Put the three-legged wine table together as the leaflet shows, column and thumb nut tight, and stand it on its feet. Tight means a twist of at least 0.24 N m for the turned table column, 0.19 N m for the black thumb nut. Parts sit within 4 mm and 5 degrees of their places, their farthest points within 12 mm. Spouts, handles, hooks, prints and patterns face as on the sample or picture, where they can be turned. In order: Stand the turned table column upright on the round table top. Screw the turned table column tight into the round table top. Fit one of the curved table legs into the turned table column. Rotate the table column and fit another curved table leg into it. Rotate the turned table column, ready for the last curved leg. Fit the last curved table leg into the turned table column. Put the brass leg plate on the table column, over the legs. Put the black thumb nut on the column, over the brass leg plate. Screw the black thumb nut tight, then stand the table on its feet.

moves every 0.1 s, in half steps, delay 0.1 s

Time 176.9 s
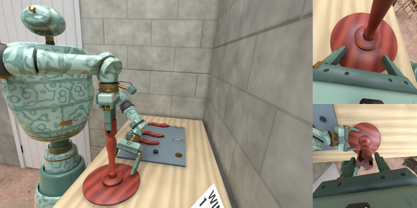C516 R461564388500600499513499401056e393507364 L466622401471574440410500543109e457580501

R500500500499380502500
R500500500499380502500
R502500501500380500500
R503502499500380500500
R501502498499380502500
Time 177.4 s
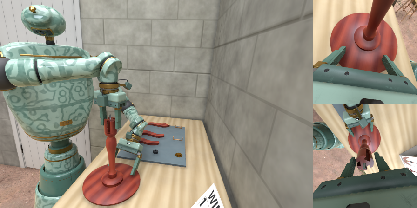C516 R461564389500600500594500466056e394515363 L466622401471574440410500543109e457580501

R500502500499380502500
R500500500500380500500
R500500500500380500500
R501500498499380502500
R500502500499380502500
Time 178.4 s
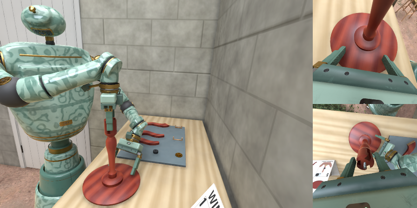C516 R461564389499600500472500596056e395530368 L466622401471574440410500543109e457580501

R499500497500392500500
R500500500502410501500
R500502500500446500500
R503500499500480500500
R501500498
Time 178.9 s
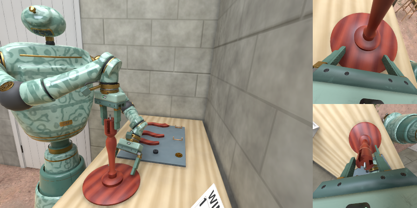C516 R461564389500600499414500551056e396533370 L466622401471574440410500543109e457581501

hold
R500502500500506500484
R500502500500536500500
R500500500500572500500
R500500500500602500500
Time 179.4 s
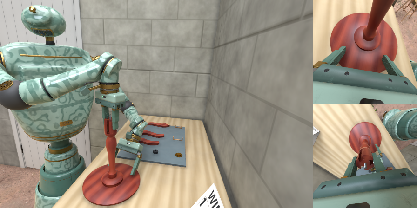C516 R461564389499600500424500565043e396532370 L466622401471574440410500543109e457581501

R500500500500616500500
R500500500500622500496e496474486
R502500501500622500500
R502500501498622499500
R502500501498622499500
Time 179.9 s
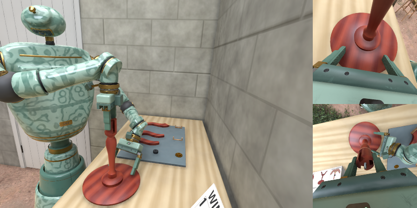C516 R461564388499600500530500595043e394524365 L466622401471574440410500543109e457581501

R502500501500622500500
R503500502500622500500
R503500502498622499500
R503500502498622499500
R503500502500622500500
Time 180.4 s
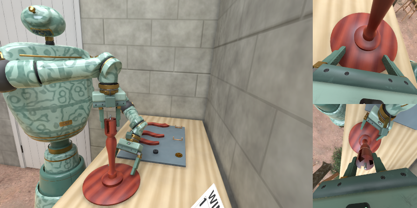C516 R461564388499600500597501526043e394517363 L466622401471574440410500543109e457581501

R503500502501622498500
R503500502499622497500
R504500500499620497500
R504500500499620497500
R504500500498622499500
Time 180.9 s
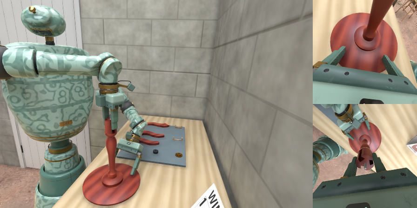C516 R461564389499600500566500425043e393508363 L466622401471574440410500543109e457581501

R504500500498622499500
R503500499498616499500
R503500499498588499500
R503500499498560499500
R503500499498544499500
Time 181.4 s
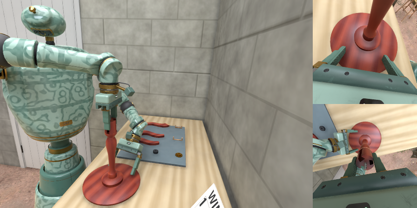C516 R461564389499600500477500403043e393500365 L466622401471574440410500543109e457581501

R503500499498540499500
R503500499498540499500
R503500499498546499500
R502500501498572499500
R500500500498596499500e500466516
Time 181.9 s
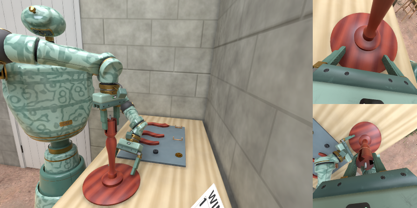C516 R461565389499600500439499421043e393497367 L466622401471574440410500543109e457581501

R500500500498586499500
R500500500498558499500e500490504
R500500500498544499500
R500500500498540499500
R502500501498540499500
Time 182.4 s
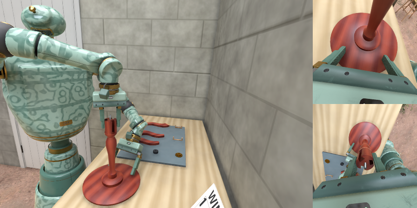C516 R461565388500600499404499472043e394493369 L466622401471574440410499543109e457580501

R500500500500544500500e500500500
R499500502500572500500
R499500502500600500500
R501500503500606500500
R501500503500592500500
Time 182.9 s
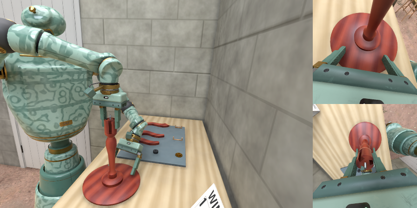C516 R461565388499600499410500544043e394489372 L466622401471574440410500543109e457581501

R501500503500556500500
hold
hold
R501500503500500500500
hold
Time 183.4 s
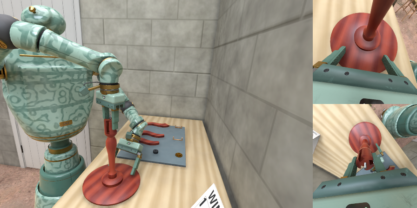C516 R461565388499600499424500565043e394487373 L466622401471574440410499543109e457581501

R500500500
hold
hold
hold
R500500500500500500500
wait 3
R500500500500494500513
R500500500500464500500
R502500501500430500500
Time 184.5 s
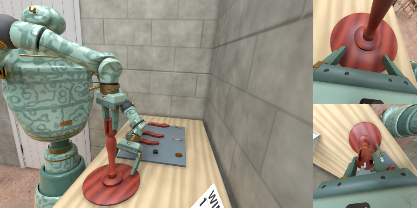C516 R461565388499600499422500562056e394488373 L466622401471574440410500543109e457581501

R502500501500404500500
R500500500499392502500
R501502498499386502500
R501502498500386500500
R501502498500384500500e495526484
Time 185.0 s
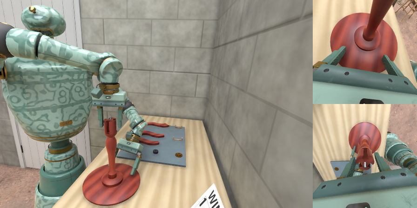C516 R461564388499600499401499485056e394494368 L466622401471574440410500543109e457581501

R501500498500384500500
R502500501499384502500
R500500500499386502500
R501500498500386500500
R501500498500384500500
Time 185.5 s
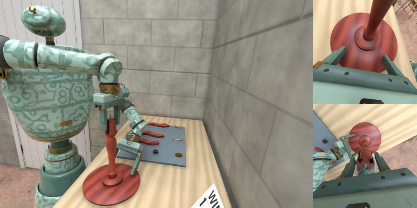C516 R461565388500600499464499407056e393502365 L466622401471574440410500543109e457581501

R501502498499384502500
R500502500499386502500
R502500501499386502500
R500500500500384500500
R500502500500384500500
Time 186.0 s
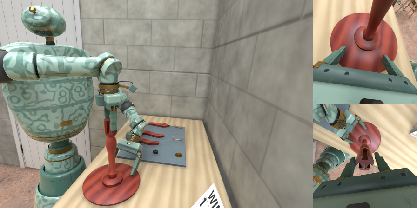C516 R461564388500600500571500430056e393513363 L466622401471574440410500543109e457581501

R500502500499384502500
R503500499499384502500
R501500498500386500500
R501502498500386500500
R500502500499384502500
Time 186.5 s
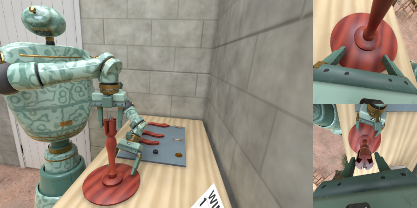C516 R461564388500600500599500517056e394519364 L466622401471574440410500543109e457581501

R500500500499384502500
R500500500500386500500
R500502500500386500500
R501502498500384500500
R501500498499384502500
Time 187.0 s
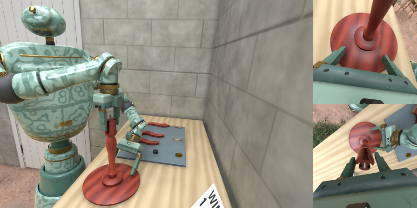C516 R461565388499600500534500594056e395527366 L466622401471574440410500543109e457581501

R501500498499384502500e502512508
R502500501500384500500e501504503
R501500498500388500500
R501500498499398502500
R500502500499412502500
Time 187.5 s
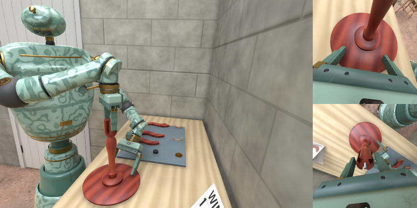C516 R461564388500600499435500576056e395531368 L466622401471574440410500543109e457581501

R500502500500446500500
hold
hold
hold
R502498501502536501484
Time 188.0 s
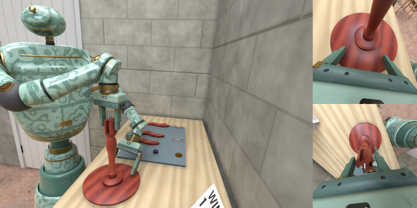C516 R461565388500600499410500543056e396534370 L466622401471574440410500543109e457581501

R503498502502572501500
R502500501502598501500
R502498501500610500500
R502498501500614500494
R503498502501616498500e497476489
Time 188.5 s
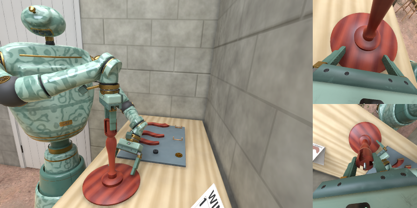C516 R461565388499600500464500593045e395527366 L466622401471574440410500543109e457581501

R503498502501616498500
R503498502501616498500
R503498502501614498500
R503498502499614497500
R504498500499616497500
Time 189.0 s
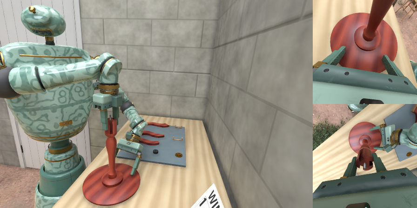C516 R461565389499600500563501578045e394519364 L466622401471574440410500543109e457581501

R503500499500490500500 L502500501500500500500
hold
hold
hold
L498500499
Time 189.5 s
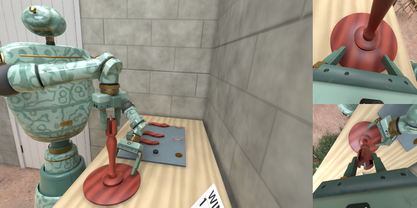C516 R462565388499600500568500573044e394520364 L467622401471574440410499543110e457581501

hold
R496500503 L500504500
R495500504499500502500 L500510500
R495498504499514502500
R497500505499530502500
R498500503499538502500
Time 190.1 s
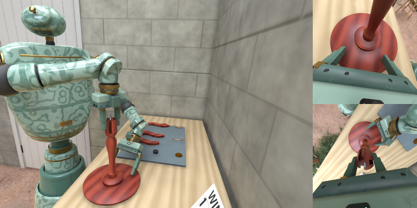C516 R461565389500600500570501571044e394519364 L466622401470574439410500544110e457581501

R498500503499536502500
R498500503500532500500
R499500502500526500500
R501500503500522500500
R501498503500518500500
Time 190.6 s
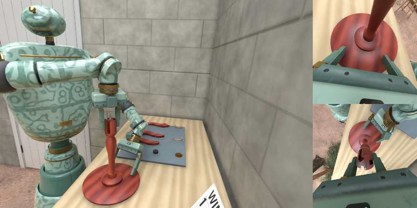C516 R461565389500600500587501549043e393517363 L466622401470574440410499544110e457581501

hold
R503500502500508500500
hold
hold
L502494505504498497460
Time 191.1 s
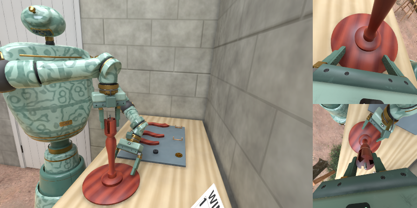C516 R460565389499600500590501544043e393517363 L466622401470574440410499545110e457581501

L502478513505502496460
L503458536508512486469
L503450564514524476500
L507460598521536466500
L511474623527544460500
